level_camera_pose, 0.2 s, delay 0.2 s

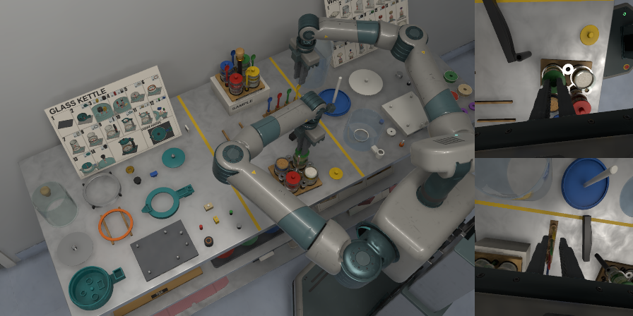R 237 1349 1168, -1 100 -1, 48 0 -88, 24. L 232 1392 871, 1 100 -1, 59 -1 -81, 13. Base. Camera 2291, 0 86 51, 100 0 0
R559837542499600499548500412024 L558848468501600499559499419013 B500500500

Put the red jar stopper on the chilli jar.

L558850468501600499559499419007
